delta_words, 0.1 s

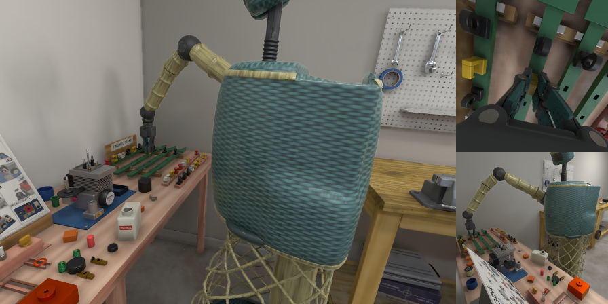R -459 463 1438, 0 100 2, 98 0 -20, 13. Base. Camera 529, 2 29 96, 100 -7 0

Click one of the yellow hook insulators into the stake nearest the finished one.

R down 28 tipnear 1 close 2 B500500500
